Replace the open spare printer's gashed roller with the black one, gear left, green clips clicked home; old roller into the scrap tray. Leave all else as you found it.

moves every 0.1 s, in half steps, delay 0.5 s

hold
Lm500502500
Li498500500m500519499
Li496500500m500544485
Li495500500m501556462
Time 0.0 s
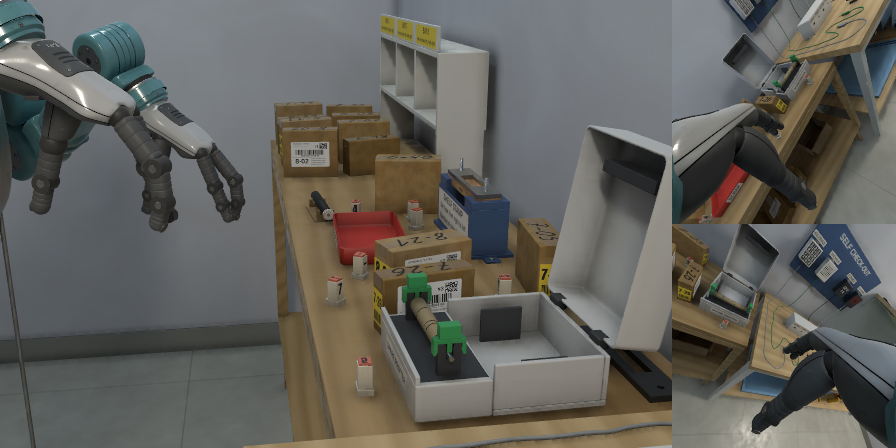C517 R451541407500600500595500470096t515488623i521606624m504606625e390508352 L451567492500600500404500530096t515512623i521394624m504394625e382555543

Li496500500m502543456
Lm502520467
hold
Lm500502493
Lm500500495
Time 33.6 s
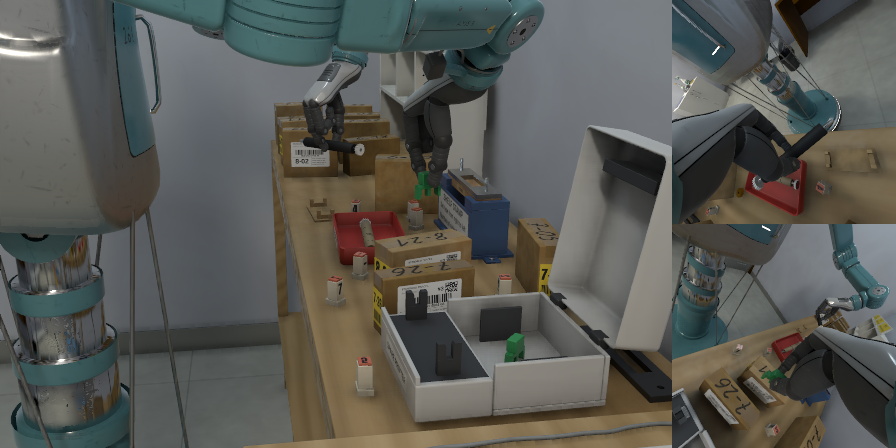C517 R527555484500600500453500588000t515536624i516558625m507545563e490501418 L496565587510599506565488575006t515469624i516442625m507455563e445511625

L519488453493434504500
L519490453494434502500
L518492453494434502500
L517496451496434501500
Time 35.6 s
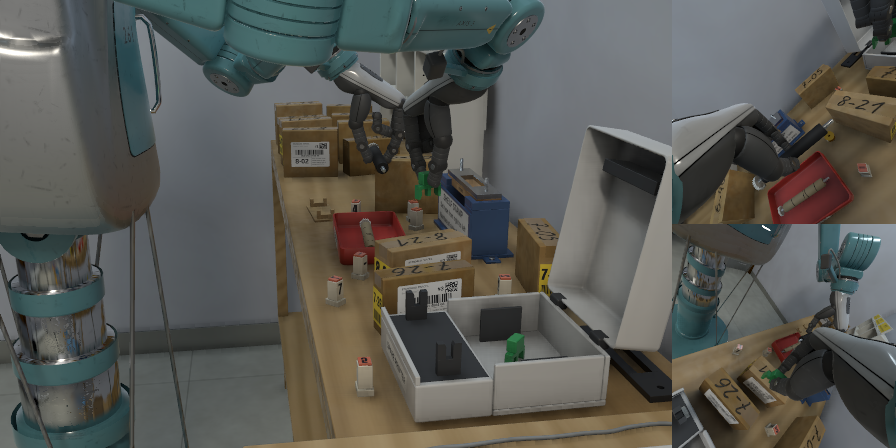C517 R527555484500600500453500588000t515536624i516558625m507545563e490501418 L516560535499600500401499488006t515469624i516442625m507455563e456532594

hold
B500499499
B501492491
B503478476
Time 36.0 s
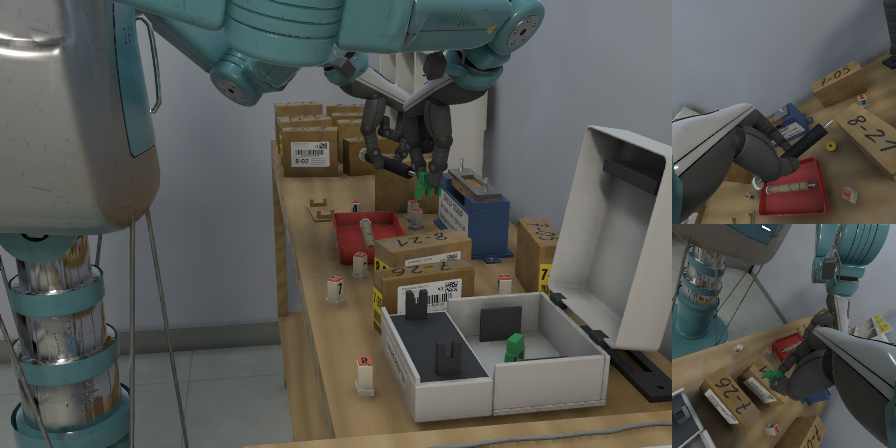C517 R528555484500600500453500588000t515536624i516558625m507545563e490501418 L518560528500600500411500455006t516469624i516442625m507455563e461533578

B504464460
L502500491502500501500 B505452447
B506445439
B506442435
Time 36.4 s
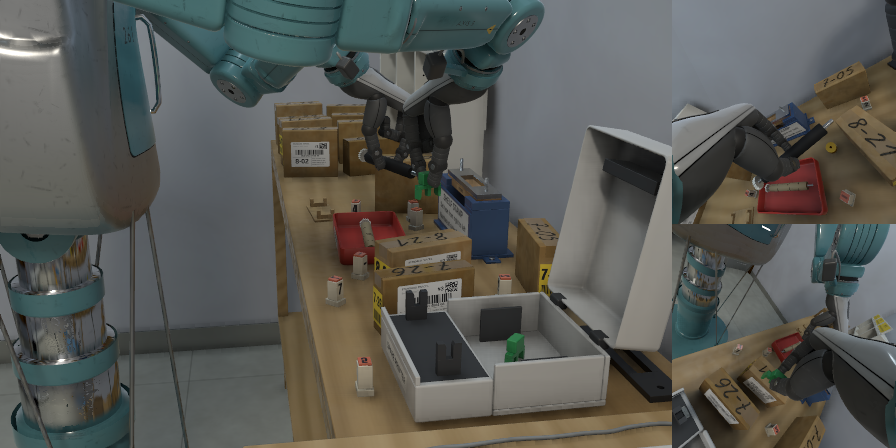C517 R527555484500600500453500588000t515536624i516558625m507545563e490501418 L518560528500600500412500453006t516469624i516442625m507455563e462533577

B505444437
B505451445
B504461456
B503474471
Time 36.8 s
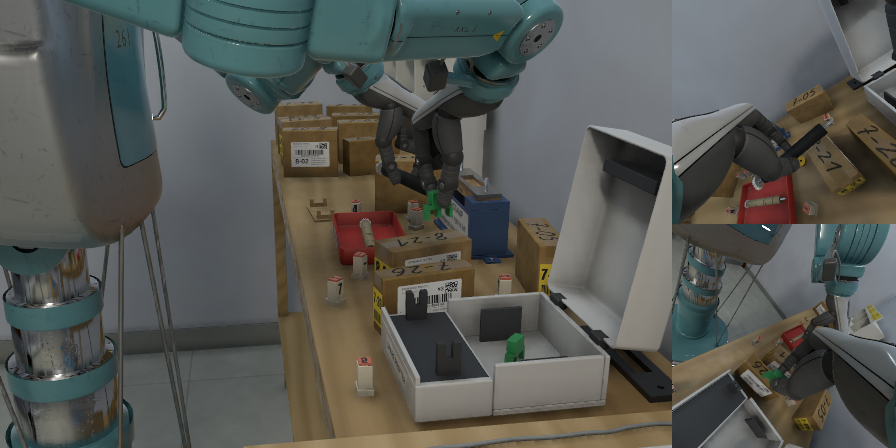C517 R528555456500600499463501593000t515536624i516558625m507545563e483501395 L524560501500600500407500463006t516469624i516442625m507455563e472533556

B501489487
hold
hold
hold
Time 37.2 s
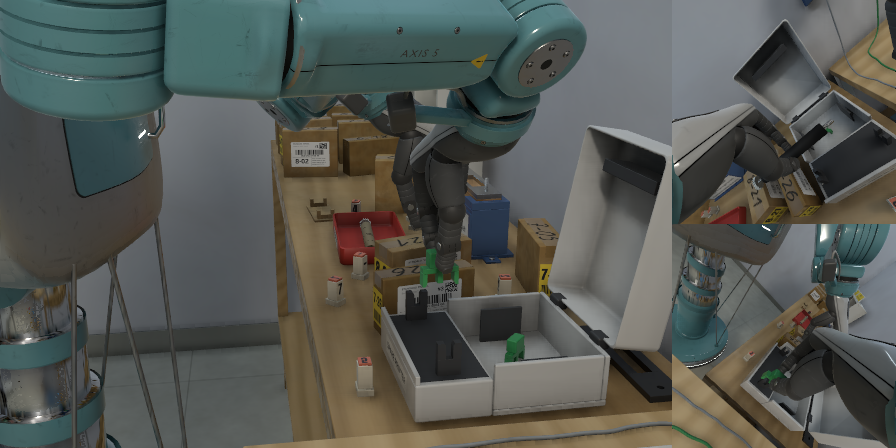C517 R521555409500600500481500598000t515536624i516558625m507545563e465501357 L525560453500600501402500482006t516469624i516442625m507455563e486533517

hold
hold
hold
L501516504
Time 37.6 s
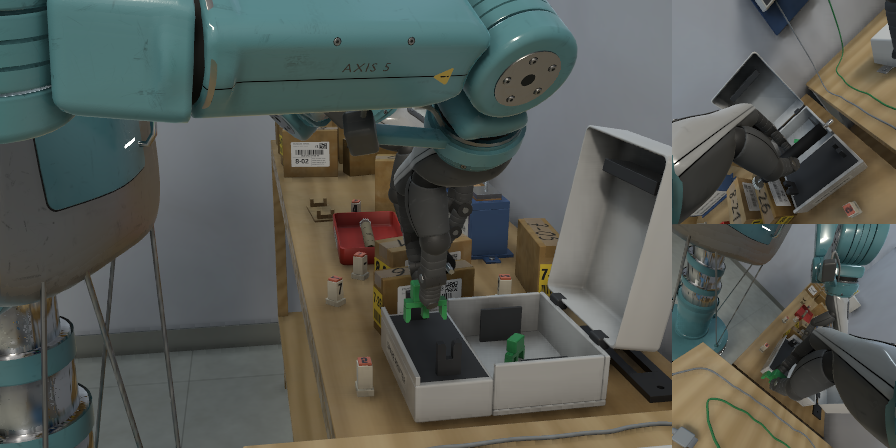C517 R517555396500600500486500599000t515536624i516558625m507545563e459501347 L524560440500600501401500487006t516469624i516442625m507455563e488533506

L501534504
L500554508500498500500
L501566510
L500558508500498500500
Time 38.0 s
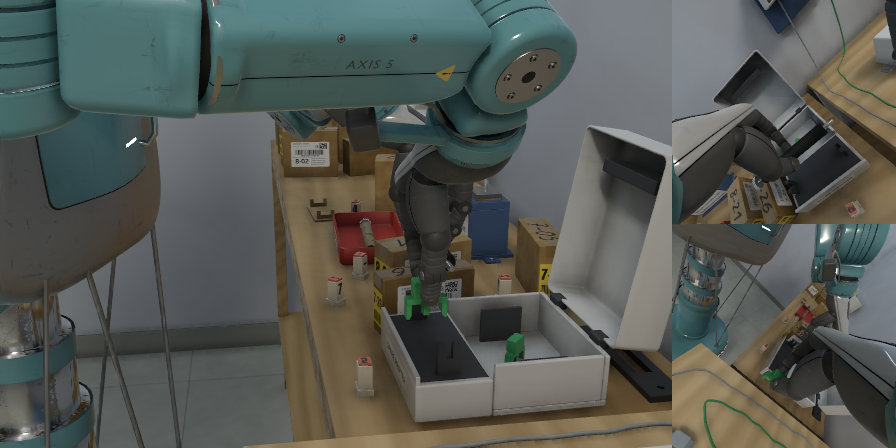C517 R517555396500600500486500599000t515536624i516558625m507545563e459501347 L524560440500600500401500487006t516469624i516442625m507455563e488533506

L501538504
L500518500
hold
L500500500
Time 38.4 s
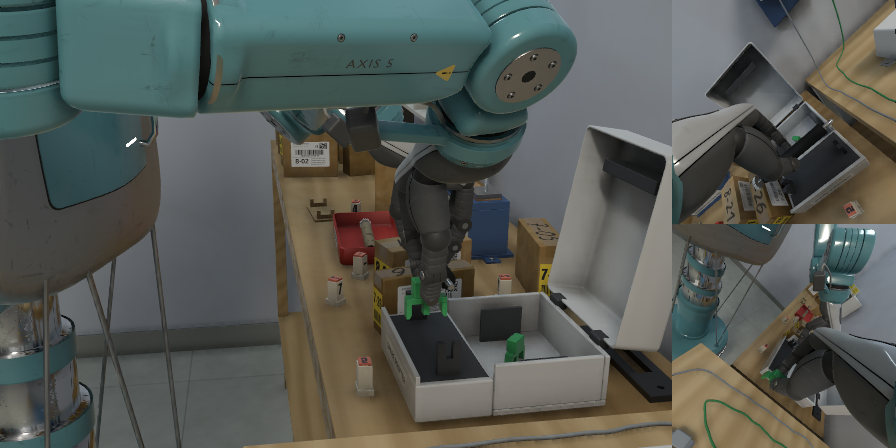C517 R517555396500600500486500599000t515536624i516558625m507545563e459501347 L524567441500600500401500486006t516469624i516442625m507455563e486535508

L500500500
hold
hold
L501504502
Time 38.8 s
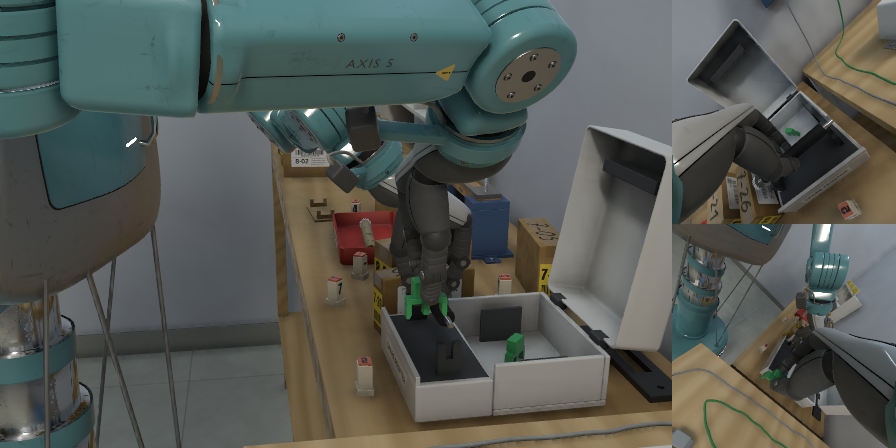C517 R517555396500600500486500599000t515536624i516558625m507545563e459501347 L524576442500600500401500485006t516469624i516442625m507455563e483538510

L501508502498500501500
L501512504498502499500
L502516506498502499500
L501520504
L501520502
L500518500e501500504
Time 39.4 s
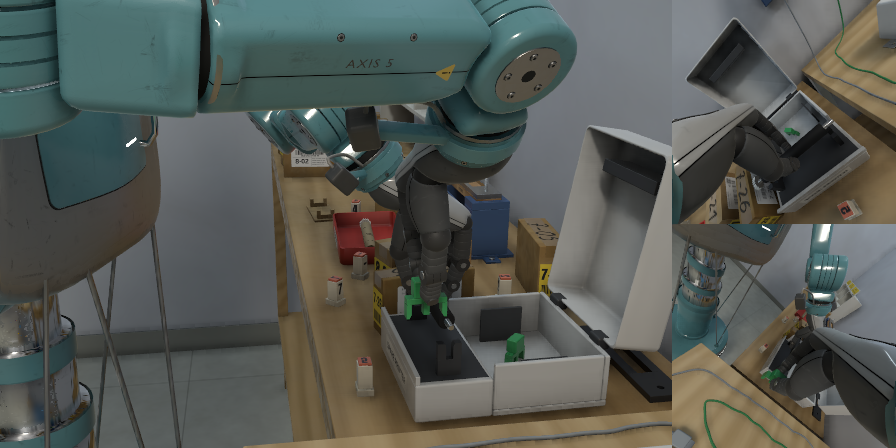C517 R517555396500600500486500599000t515536624i516558625m507545563e459501347 L524576443500600500401500485006t516469624i516442625m507455563e483538510

L500518500
L500516500
L500512500
L500508500
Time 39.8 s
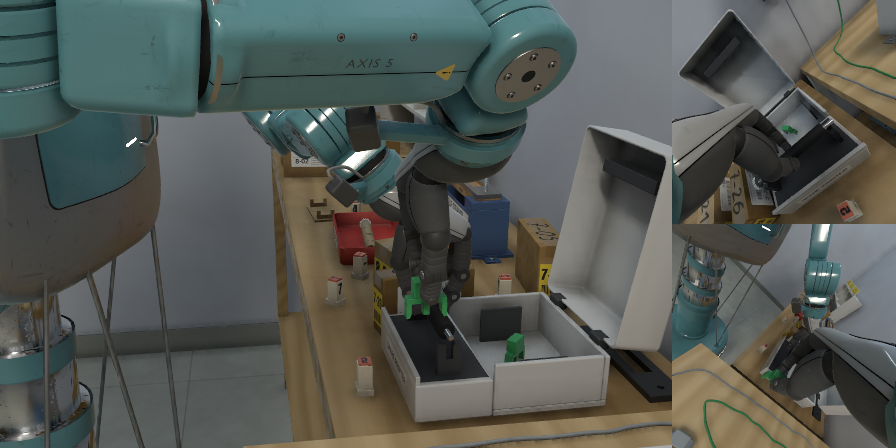C517 R517555396500600500486500599000t515536624i516558625m507545563e459501347 L525580443500600499401500486006t516469624i516442625m507455563e482540512

L500506500
Rt502512496i502489496
hold
L500500500
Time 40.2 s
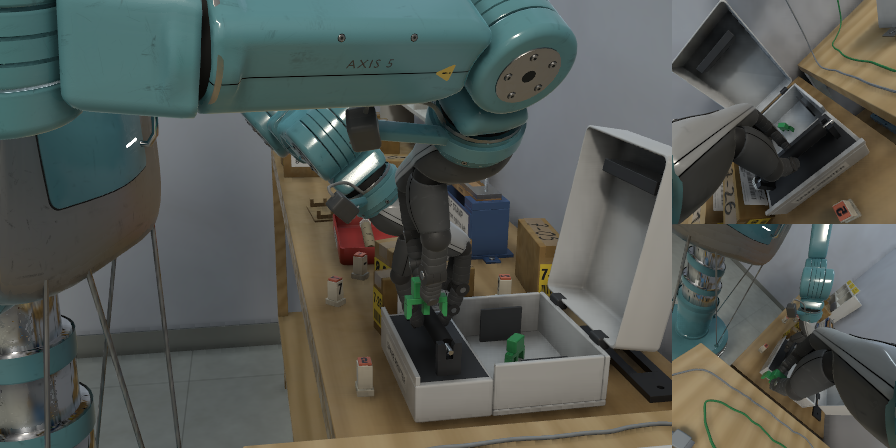C517 R517555396500600500486500599000t515536624i516558625m507545563e459501347 L525584443500600499401500486006t516469624i516442625m507455563e481540512

hold
Lt500490497i501509497
Lt500496499i500503499
L500498500t500501500i500499500
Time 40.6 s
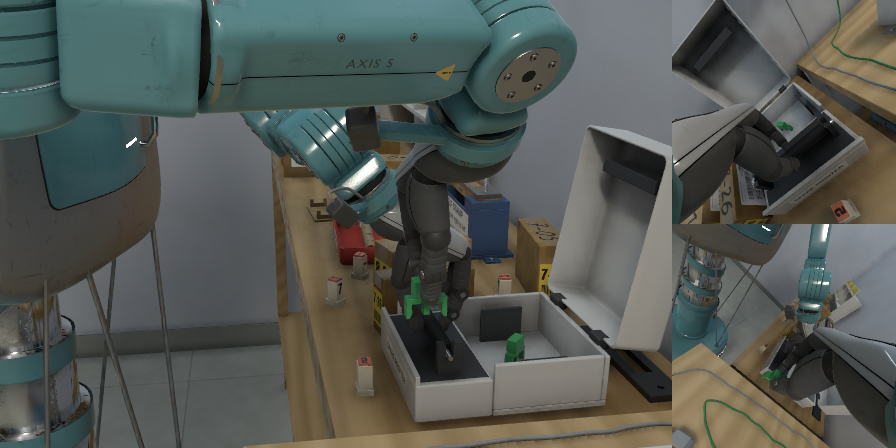C517 R517555396500600500486500599000t516536624i516558625m507545563e459501347 L525585443500600499401500486006t516469624i516442625m507455563e481540512

Lt500501500i500499500
L500498500t500502500i500499500
Lt500502500i500498500
L500498500t500506500i499493500m500500502
L500490500t500506500i499491500m500502504
L500478500500502500500t500501500i500496500m500501507
L505462503500506500500t500497500m500500504
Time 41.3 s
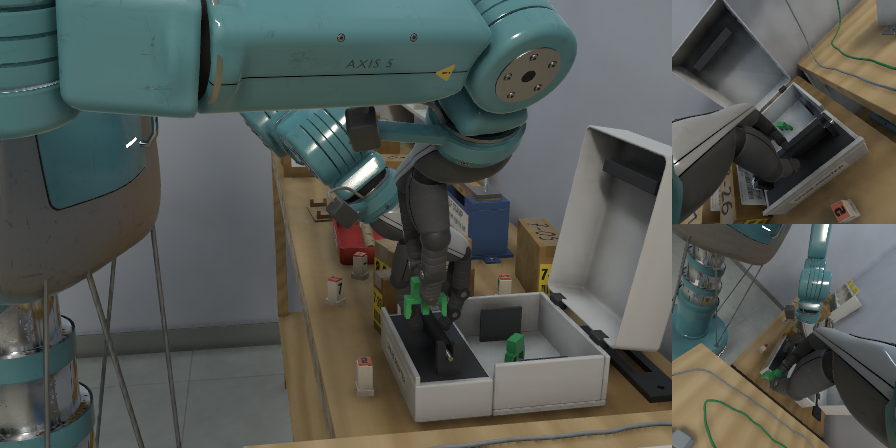C517 R517555396500600500486500599000t516536624i516558625m507545563e459501347 L525585443500600499401500486008t515471624i516440625m507455563e481540512

L513454502500512500500m500500503
L531462506500526500500i500501500m499500502
L546478509500544500500
L560490514500556500500m500500502
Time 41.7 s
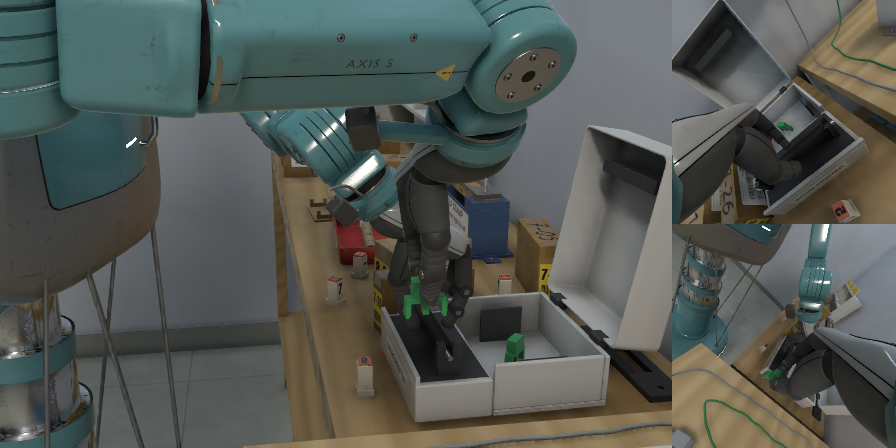C517 R517555396500600500486500599000t516536624i516558625m507545563e459501347 L525584443500600499401500486015t515476624i515434625m507456565e481540512

L567498516502562499500m500500502e532458553
L567504514502564499500m500500502
L562510513500560500500m500500502
L546524509498544501500m500500502
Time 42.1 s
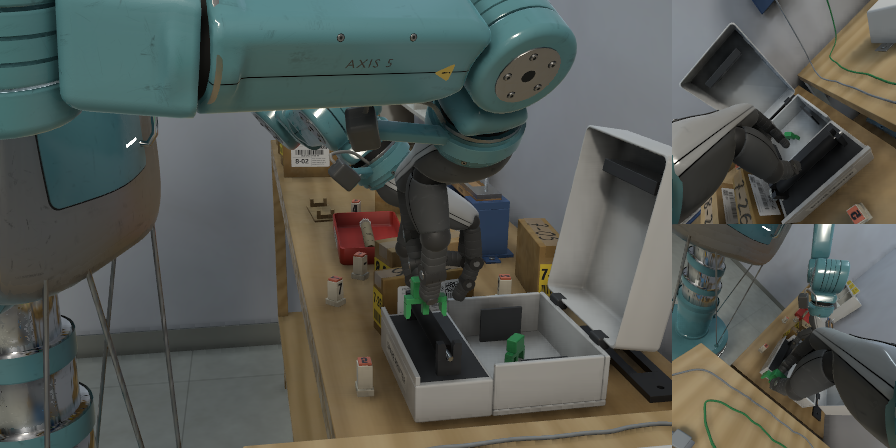C517 R517555396500600500486500599000t516536624i516558625m507545563e459501347 L528576444500600499400500497013t515473624i516433625m507457569e485537515

L531538508498526501500
L513538502500514500500
L504530501m500499501
L500518500
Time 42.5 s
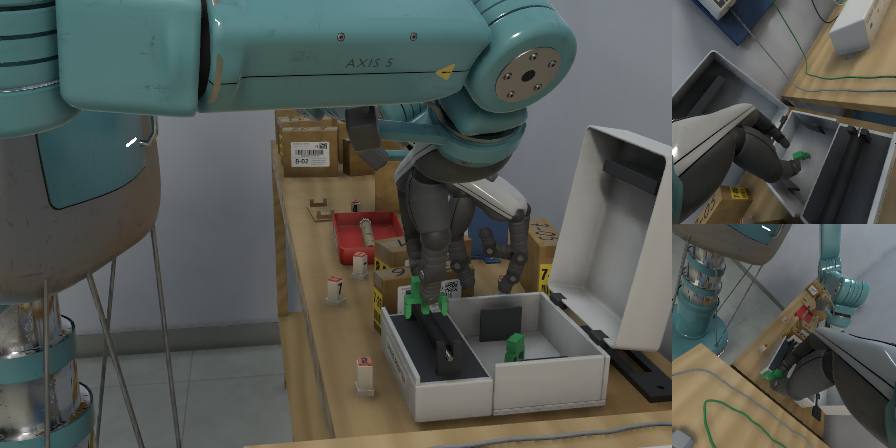C517 R517555396500600500486500599000t516536624i516558625m507545563e459501347 L541575447500600500408500539012t515473624i515433625m506457572e491529525

L500508500
hold
hold
hold
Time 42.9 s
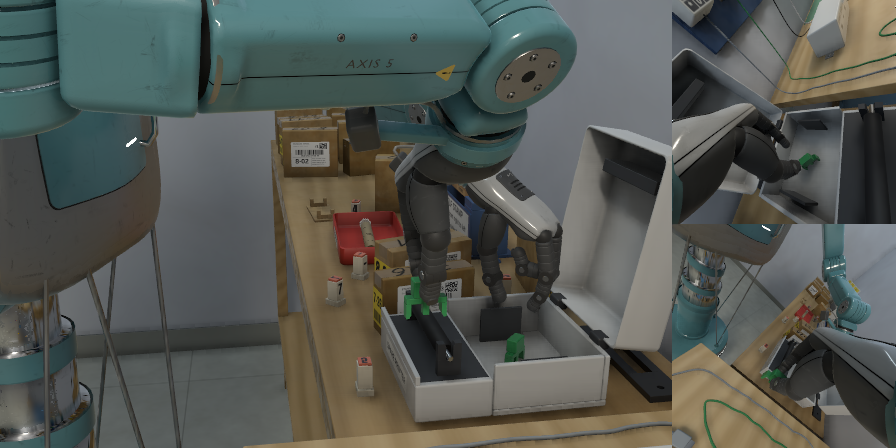C517 R517555396500600500486500599000t516536624i516558625m507545563e459501347 L548581448500600500420500560012t515473624i515434625m506457573e493527526

L500508500
L499516498
L501526498
L501532498t500498500i500503500
L501532498t500496500i500505500
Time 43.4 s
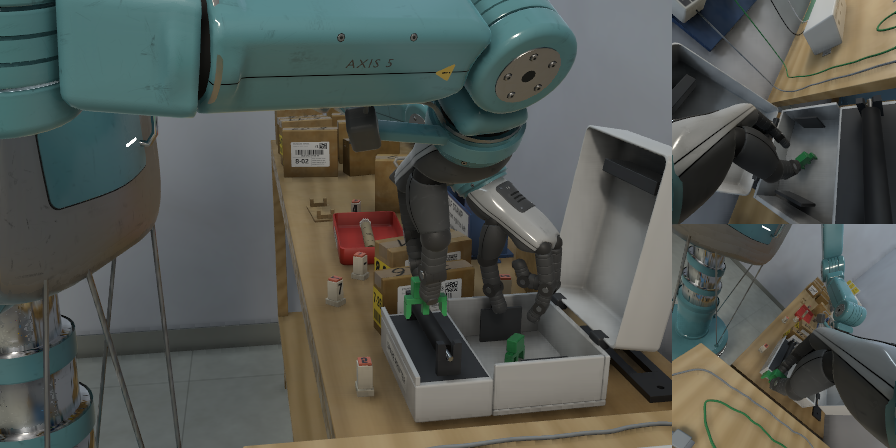C517 R517555396500600500486500599000t516536624i516558625m507545563e459501347 L548583448500600500420500560013t515473624i515434625m506456574e492528525

L499528498t500496500i500505500
L500520500t500496500i500505500
L500512500t500496500i501505500
L500506500i501505500
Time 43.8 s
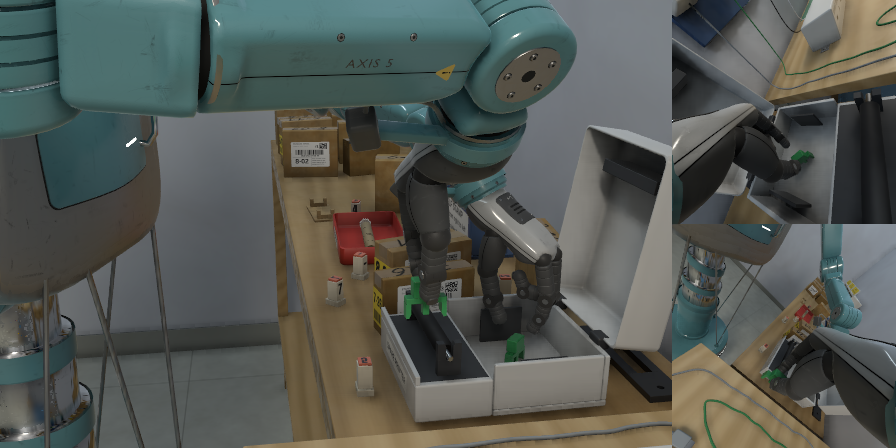C517 R517555396500600500486500599000t516536624i516558625m507545563e459501347 L548587448500600500420500560013t515473624i515434625m506456574e491529524

Lt500496500i501505500
Lt499500500i500502500
Lt500496499i500505498m500500499
Lt501491497i501510496m500500497
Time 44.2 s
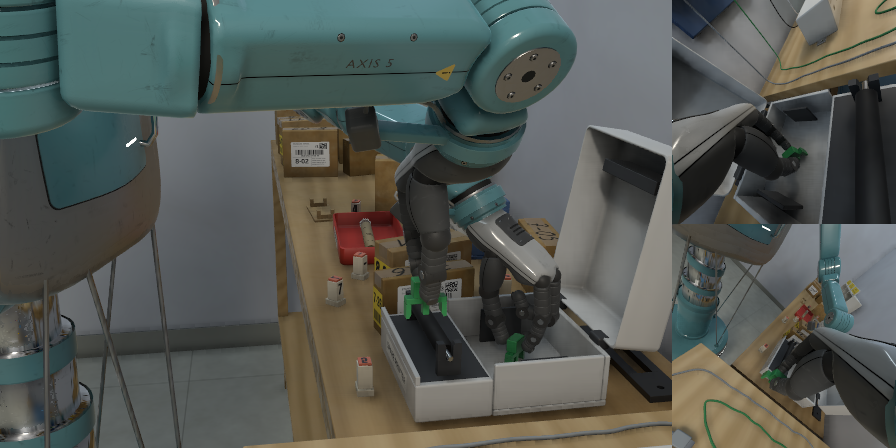C517 R517555396500600500486500599000t516536624i516558625m507545563e459501347 L549593448500600500420500560005t515468624i516439626m506456574e490531522

Lt502488496i502512495
Li502511496m500500497
Lt501488496i502511496m500500497
Lm500500497
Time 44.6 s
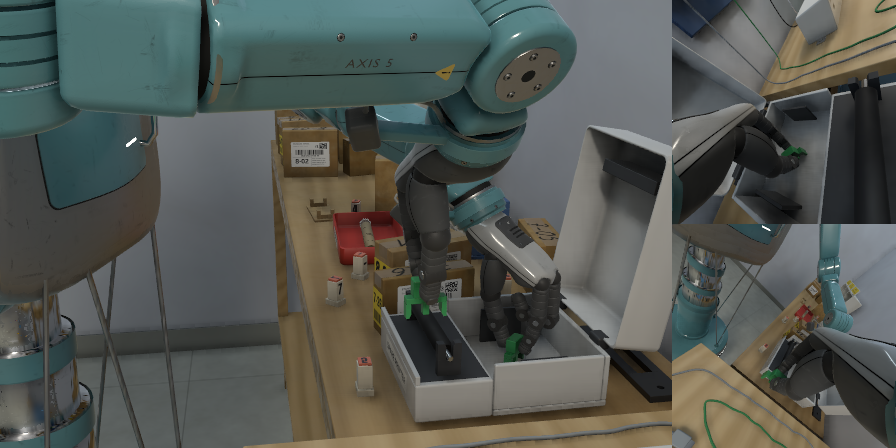C517 R517555396500600500486500599000t516536624i516558625m507545563e459501347 L548593448500600500420500560002t515467625i516442626m506456574e490531522

L500492500m500500497
L502482499m500500497
R501500502 L502462501500506500500
R502502506 L501444502500512500500m500500497
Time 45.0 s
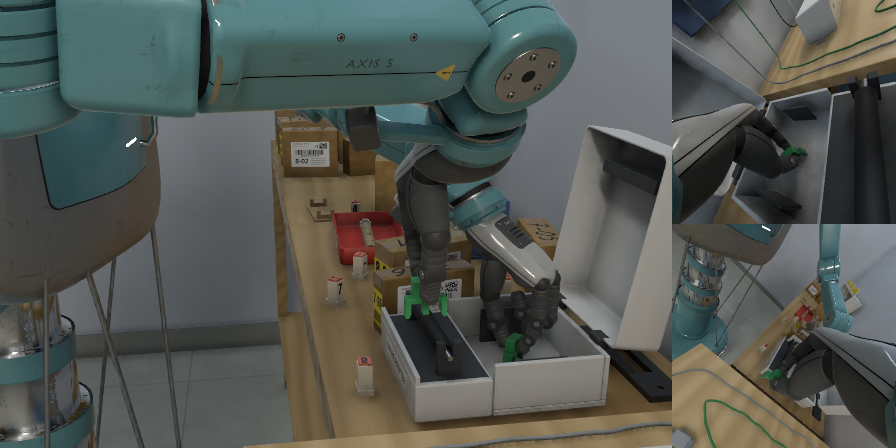C517 R517555396500600500486500599000t516536624i516558625m507545563e459501347 L548593448500600500420500560001t515466624i516444625m506456571e490531522

R507508523 L497426503500524500500e524462531
R512516542 L489418505500536500500
R521526565 L465428516500548500500m500499497
R526532582 L439444526500554500500
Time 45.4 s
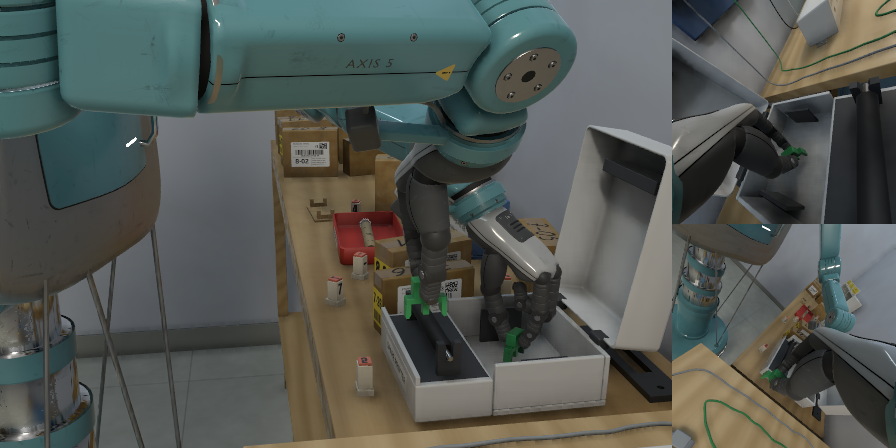C517 R517555396500600500486500599000t516536624i516558625m507545563e459501347 L549591447500600500420500560001t515466624i516444625m507456567e490530523

R529534592 L418462534500558500500
R528534590 L409478539501558502500
R521534571e531510562 L414490535501552502500
R515530550 L429498529501542502500
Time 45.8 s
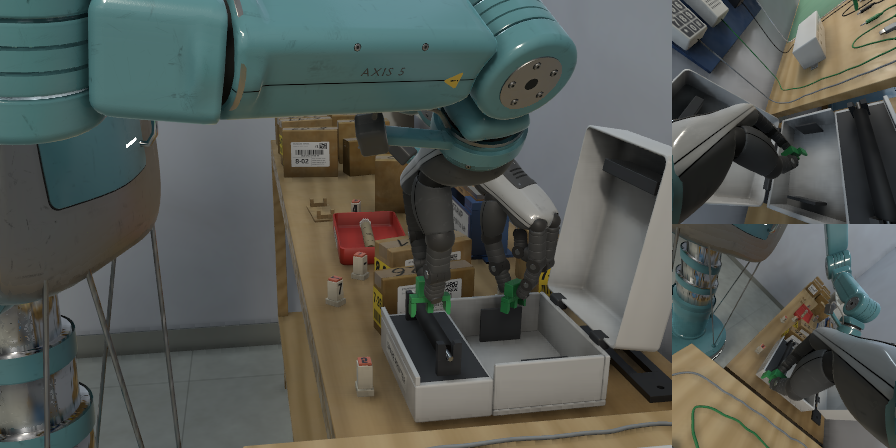C517 R519557402500600500486500599000t516536624i516558625m507545563e461502350 L547575448501600500434501575001t515465624i516444625m507456565e495523529

R509522524 L457506517501526502500
R503516510502498499500 L481512508
R502508501 L494510502501502502500
L498506501
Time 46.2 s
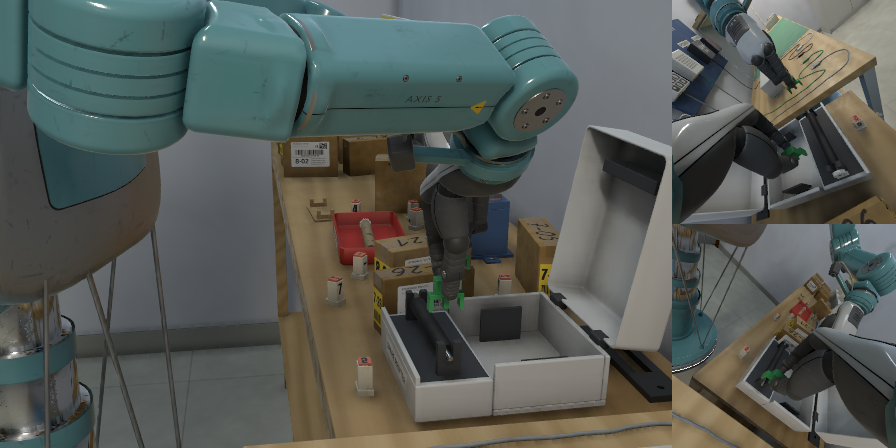C517 R525564419500600500486500599000t516536624i516558625m507545563e469507364 L532568455501600500465501594001t515465624i516444625m507455563e493518542

hold
hold
hold
hold
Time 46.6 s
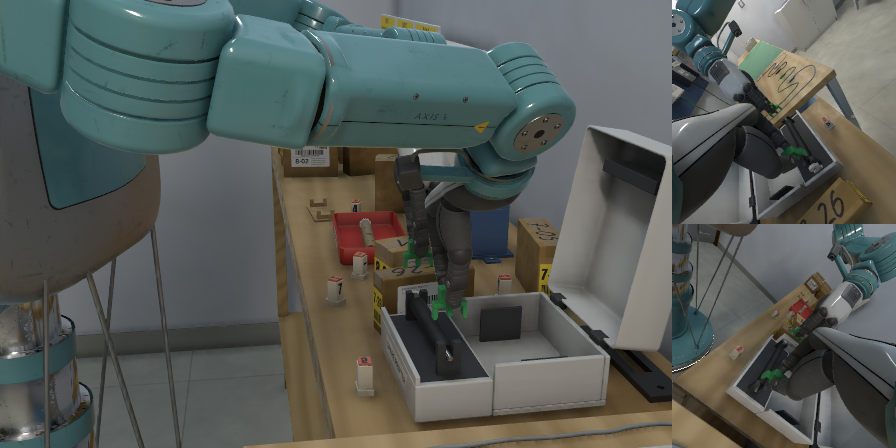C517 R527569426500600500485500599000t516536624i516558625m507545563e472508371 L522569459501600500485500599001t515465624i516444625m507455563e491517548

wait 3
R500504500 L500506500
R500512500500502500500 L499514498498498501500
R500522500 L499522498498496499500
R500528500500502500500 L499526498498494499500
R500526500 L499526498
R500522500 L500522500
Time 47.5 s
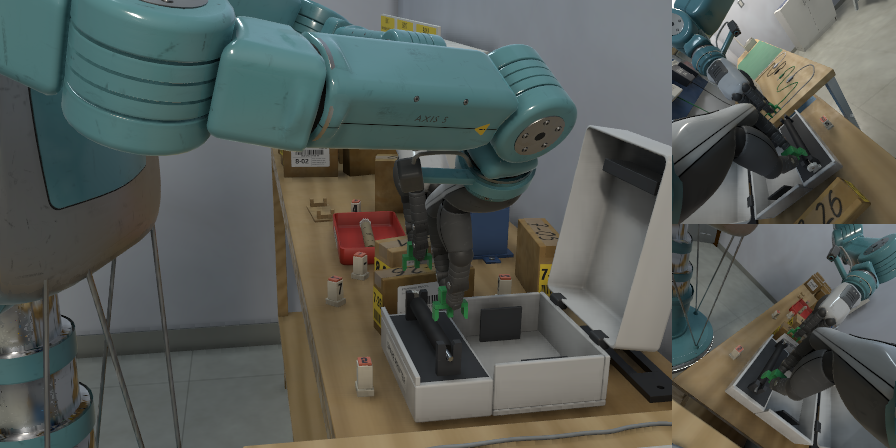C517 R527569426500600500485500599000t516536624i516558625m507545563e472508372 L522569459500600500485500599001t515465624i516444625m507455563e491518548

R500518500 L500520500
R500516500 L500518500
R500512500 L500512500
R500508500 L500506500
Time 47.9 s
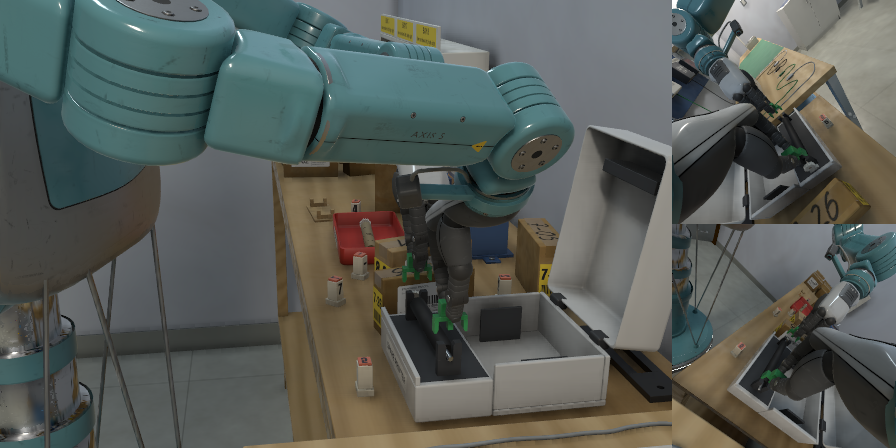C517 R527573426500600500486500599000t516536624i516558625m507545563e472510373 L522573459501600499483501598001t515465624i516444625m507455563e489520548

L500504500
Lt502488496
hold
hold
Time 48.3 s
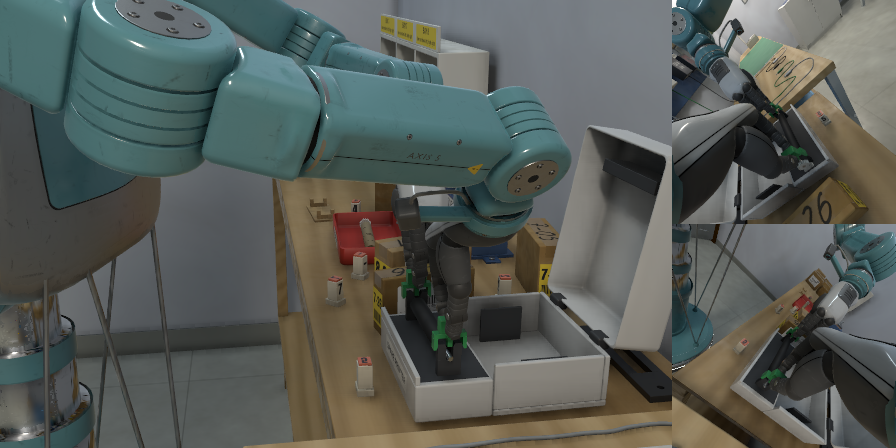C517 R527577426500600500486500599000t516536624i516558625m507545563e471512374 L522577458501600498482502598001t515465624i516444625m507455563e488522547

Rt503518494i503482493m500500501 Lt503482494i503517493m500500501
R500502500t503524490i504477489 L500502500500498500500t503476490i504523489
R499506498500504500500t504524490 L500506500500496500500t504475490
R498512499500506500500t503524490i504475489 L496512501500494500500i504524489m500500499
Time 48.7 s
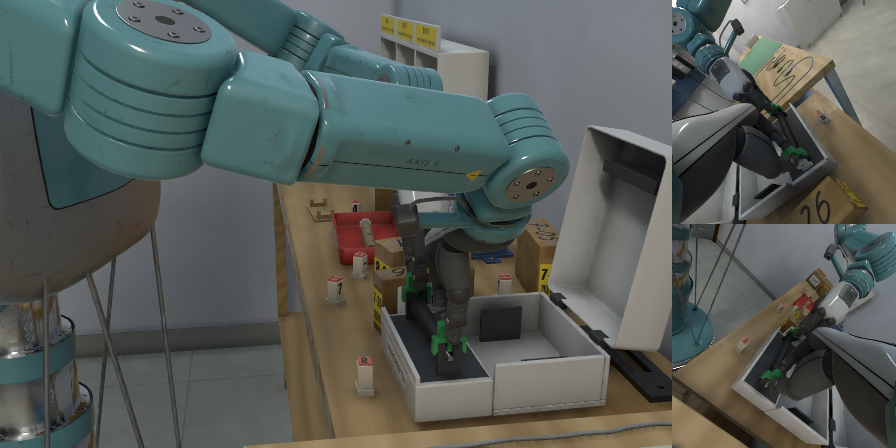C517 R527578426500600500486500599000t516536624i516558625m507545563e471513375 L522578458501600498482502598001t515465624i516444625m507455563e488522547

R495520497500508500500m500500499 L494520502500492500500m500500499
R494526495500510500500t504524490 L495526504501490502500
R494530493498510501500 L495530504501490502500
R494530493t503525490 L493532504t504476491
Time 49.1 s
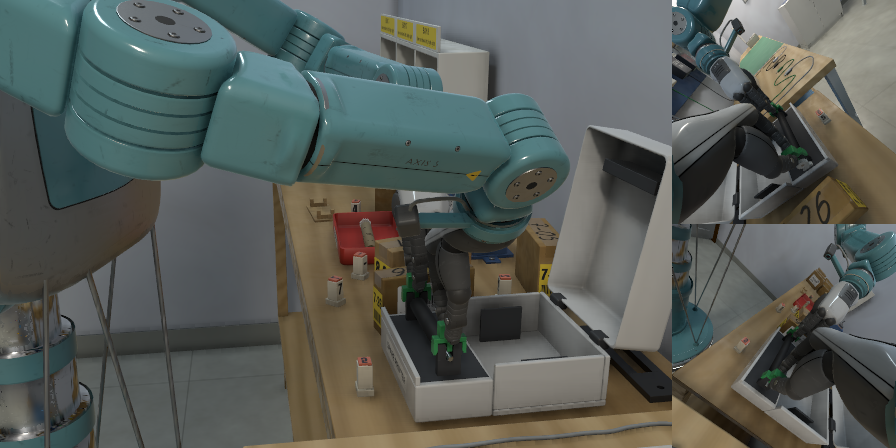C517 R527578426500600500487500599000t516537624i517558625m507545563e471513375 L522579458501600498481502598000t515465624i517444625m507455563e488522547

R494530493499502502500 L493532504503498503500
hold
hold
hold
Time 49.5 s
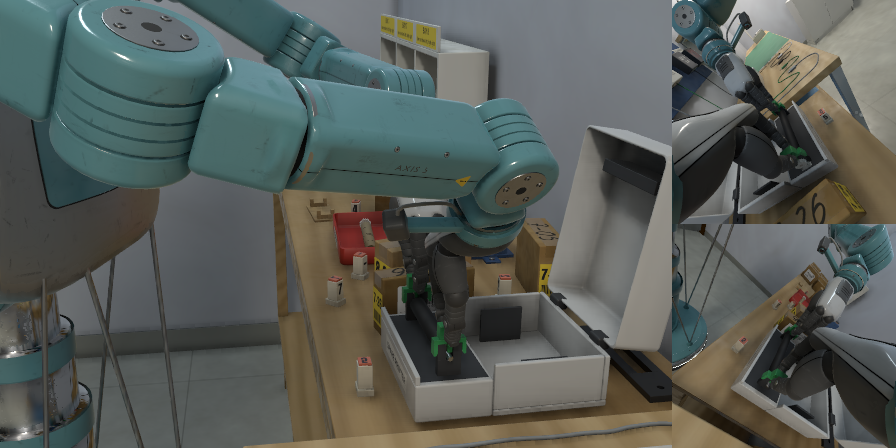C517 R527579426501600501493499600000t515537624i517557625m507545563e470514373 L522579458502600497475503597000t514465624i516444625m507455563e487523548

R496524495 L495524504
R497520497 L497518503
R498510499 L499510502
R499502498 L500502500
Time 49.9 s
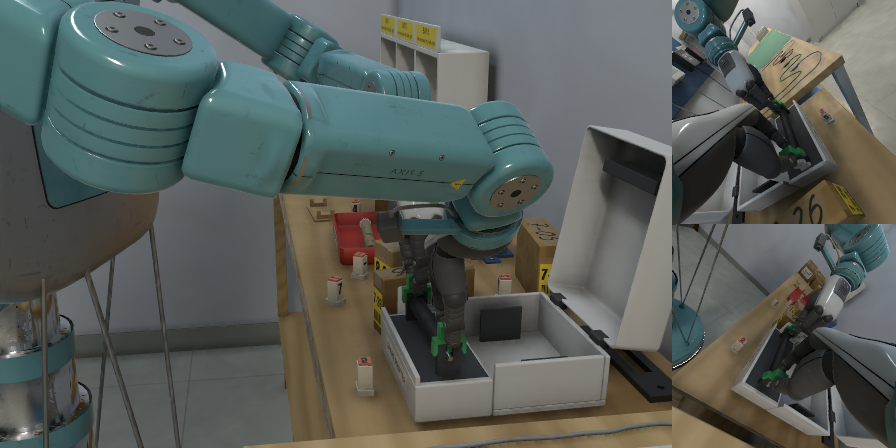C517 R527579426502600501495499600000t514538624i517558625m507545562e469514372 L522580458502600497473504596000t513465624i516444625m507455563e487524548

R500498500 L500498500
R500494500 L500496500
L500496500e504490501
hold
R501496502 L500496500
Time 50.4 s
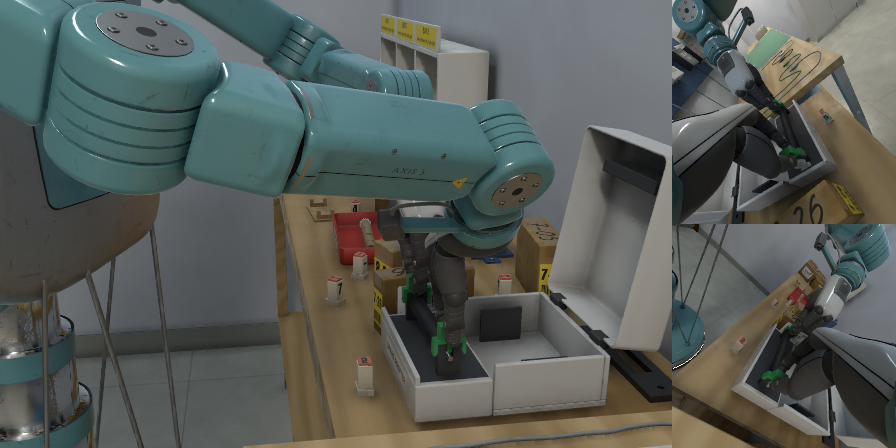C517 R527579426501600501496499600000t514537624i517558625m507545562e469514371 L522579458502600498473503596000t513465624i516444625m507455563e487524548

hold
Rt503519493i503481492 Lt503482493i504519492
R500498500t501507498i501493498 L500498500t501494498i501506498
R500500500t499500500i499501500 L500500500t500501500i499500500
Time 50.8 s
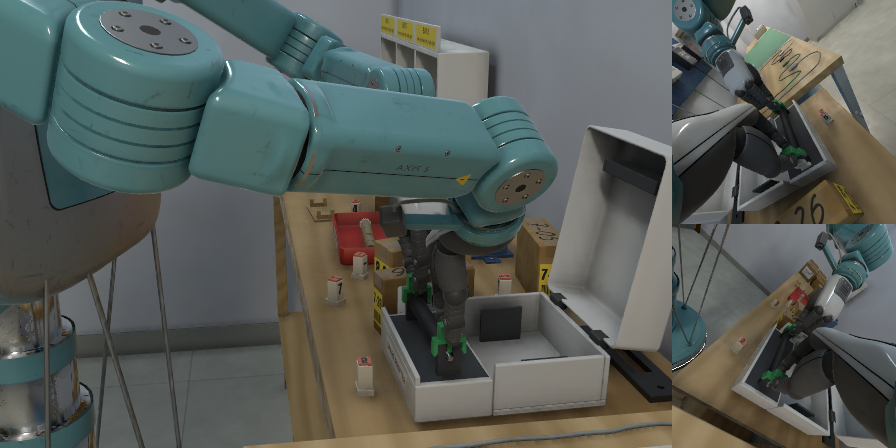C517 R527579426500600500495500600000t514538624i517558626m507545562e469514371 L522579458501600498474502596000t514465624i516444625m507455563e487523548

Rt499499500i498502500 Lt498501500i495499500
R500500500t499499500i499502500 L500500500t499501500i498498500
Rt500498499i499502499 Lt500502499i499498499
R500498500t500494499i499505499m500500502 L500498500t500505499i499494499m500500502
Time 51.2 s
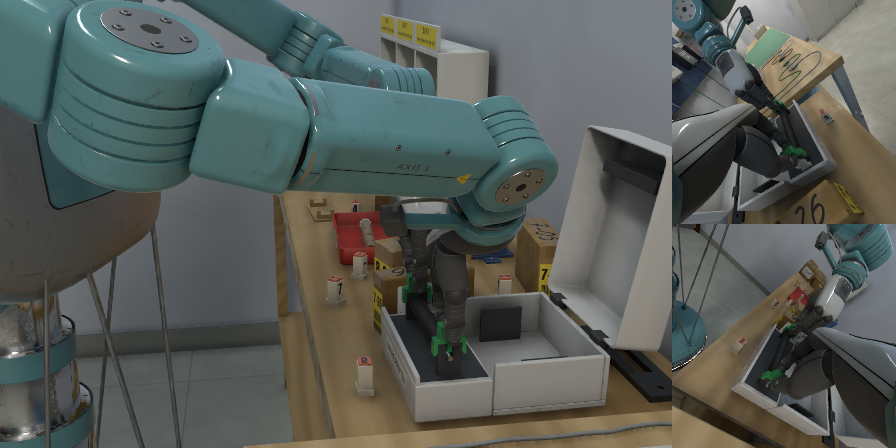C517 R527579426500600500495500600000t515537624i520558626m507545562e469514372 L522579458501600498473502596000t515465624i520444626m507455563e488522548

R500490500t500491499i498507499m500499506 L500490500t500507500i499492500
R499480498t500493500i498505500m500498507 L500480500t501504500m500501507
R501466496t501497500m499499507e503478482 L499464504t501502501m500503506
R499452490t501496500i500503500m499500506 L498448513t501502500i500497500m500501507
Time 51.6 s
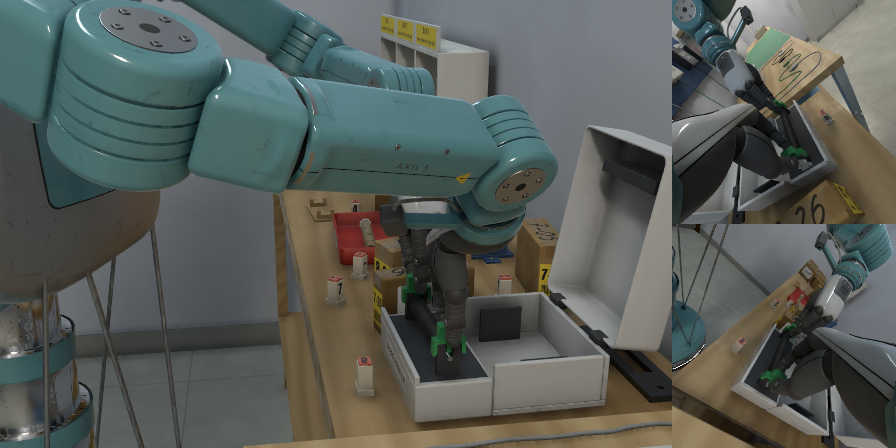C517 R527578426500600501495499600002t514535625i518561626m507545562e469514372 L522579458501600498473502596004t514467624i516442626m507455563e488522548

R495440474t501492500i500508500m500500502 L488438524t500507501i500493500m499499504
R487434456t500486500i500513500m500500502 L476438538t500512500i500488500m499499504
R471436442t500483500i500516500m500500502 L458440548t500516500i500484500
R456442434t500481500i500518500 L440444553t500518500i500482500
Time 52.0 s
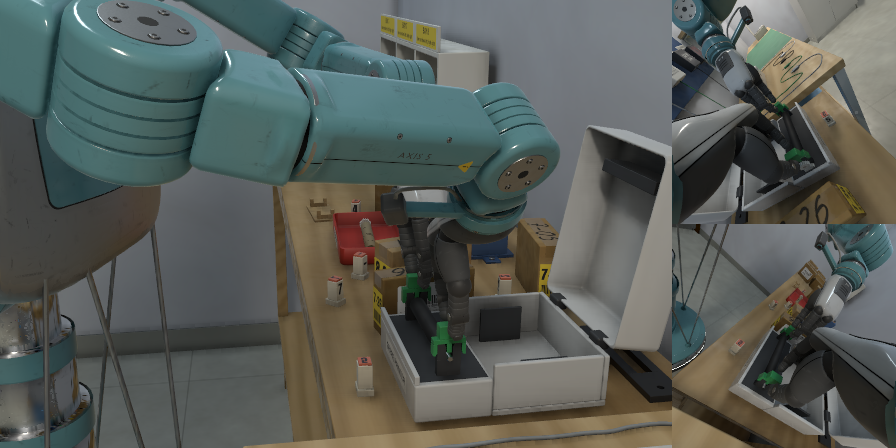C517 R527576426500600500495500600012t514528624i516566625m507543567e470513371 L522577458501600498474502596013t514473624i515435625m507455565e488521548

R449448434t500481500i500518500 L432448553t500519500i500482500m500500501
R451454439t500481500i500518499e456472436 L433452549t500519500i500482500
R462466455t500484499i500515498 L448464536t501518498i501484498
R476478469 L467478524
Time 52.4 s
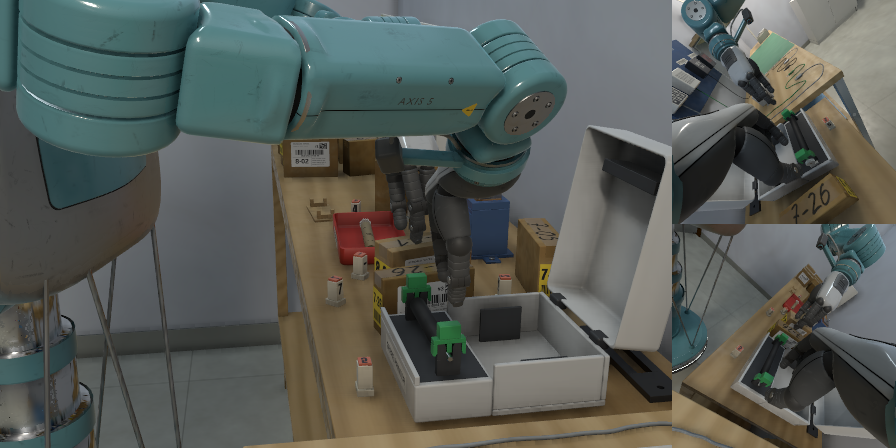C517 R526564420501600500495500600023t515520624i515574625m506543572e468507363 L520565463501600498473502596022t515479625i515428626m506456572e488516554

R489490484 L486490510i500495499
L497498503
hold
hold
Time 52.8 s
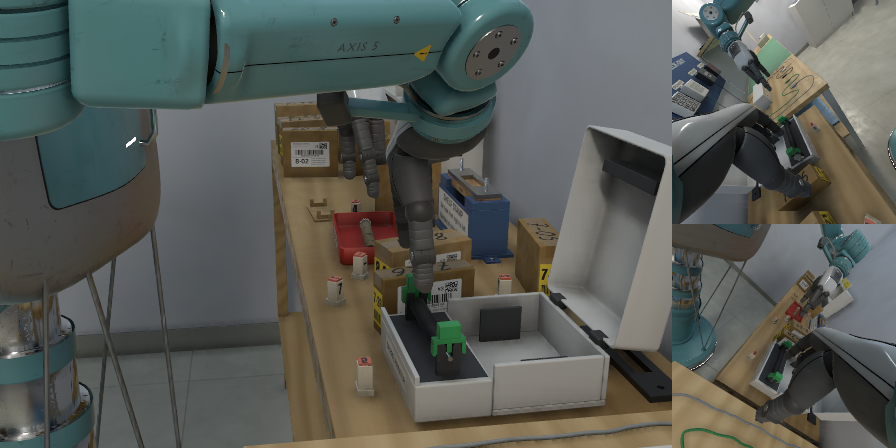C517 R515552406501600500495500600062t515494624i515599625m506543574e459502347 L505552475502600498473502596060t515504625i515402626m506456574e480508568

hold
hold
hold
hold
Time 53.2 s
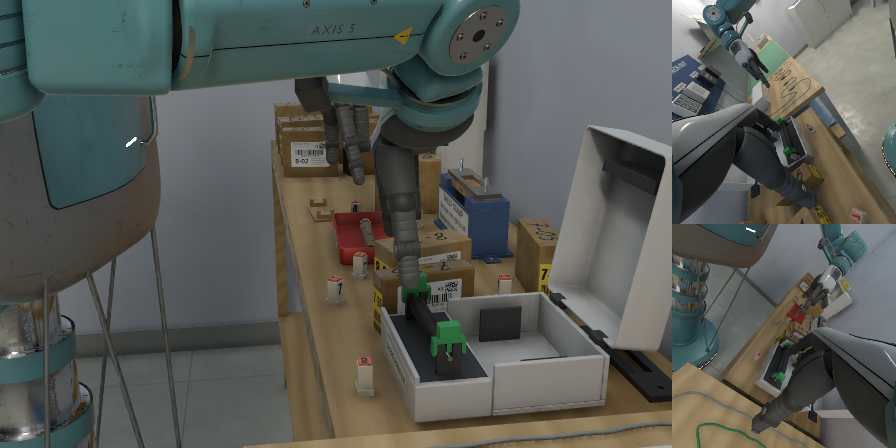C517 R512550403501600501495500600071t515488623i515606624m506543574e456500343 L502550477501600498474502596071t515512623i515395624m506456574e478505571

hold
hold
hold
hold
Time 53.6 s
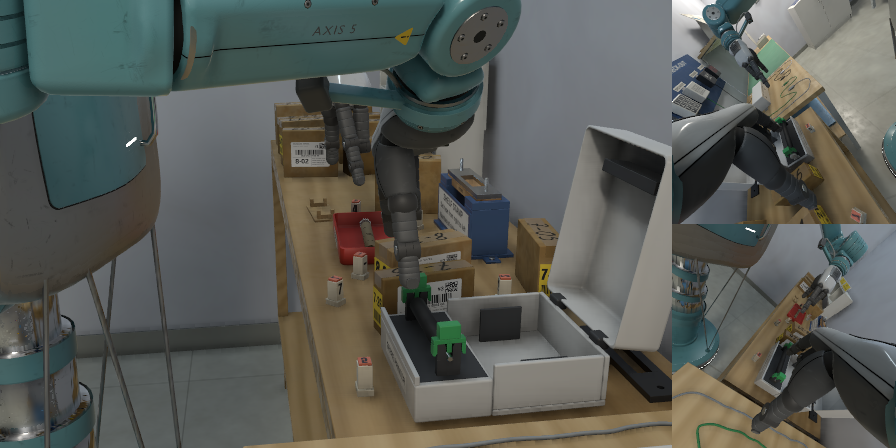C517 R513550403500600500495500600071t515488623i515606624m506543574e456500344 L502550477501600498473502596071t515512623i515396624m506456574e478505571

hold
hold
hold
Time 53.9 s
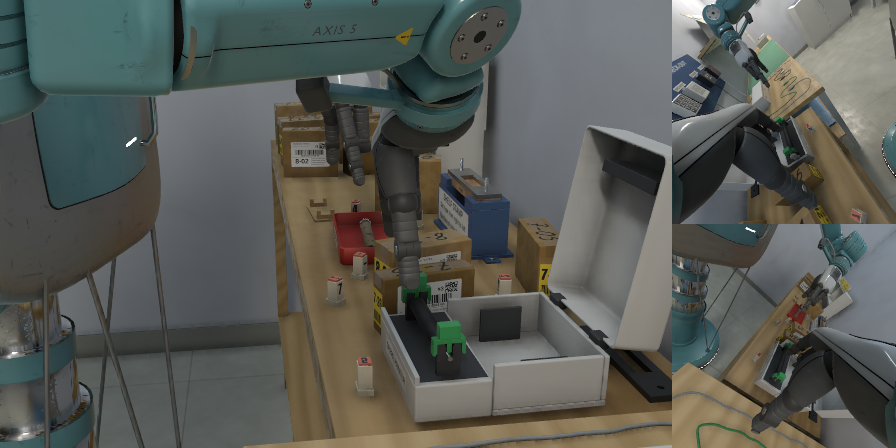C517 R513550403500600500495500600071t515488623i515606624m506543574e456500344 L502550477501600498473502596071t515512623i515396624m506456574e478505571

hold
hold
hold
hold
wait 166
done
